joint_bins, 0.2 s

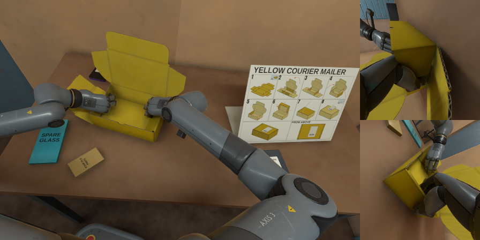R joints 48 56 -67 105 79 -33 -50, 577 -74 43, 40 7 -91, -5 100 6, 36, tips 16 21 123, 26 75 125, 6 73 124, -15 71 121. L joints 11 48 -42 110 32 -26 -56, 585 146 27, 80 7 -60, -2 100 8, 0, tips 17 -39 123, 24 -52 125, 6 -51 123, -13 -50 120. Torso joints 644. Base. Camera 128 -215 654, 60 8 -80, 27 -96 11

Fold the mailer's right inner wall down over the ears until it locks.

130 120 118 130 73 113 175 49 128 131 128 128 127 128 128 126 128 128 127 128 128 128 128 128 128 128 128 0 128 128 128 128 128 128 128 128 128 128 128 128 128 128 128 128
